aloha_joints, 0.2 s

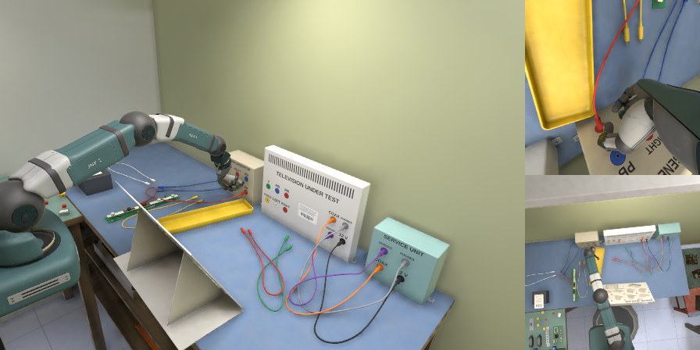R joints -13 68 52 33 -104, 805 141 67, 62 -45 -64, -8 78 -62, 12, tips 18 27 107, 18 66 108, 6 43 74. Torso joints 623. Base. Camera 13 -795 720, 63 64 -43, 73 -68 5
[-0.235, 1.184, 0.899, 0.580, -1.818, 0.13, 0.018, 0.027, 0.107, 0.018, 0.066, 0.108, 0.006, 0.043, 0.074, 0.623, 0.000, 0.000, 0.000]

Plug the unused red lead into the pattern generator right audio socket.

[-0.240, 1.094, 1.025, 0.545, -1.821, 0.13, 0.018, 0.027, 0.106, 0.017, 0.067, 0.108, 0.007, 0.043, 0.073, 0.623, 0.000, 0.000, 0.000]
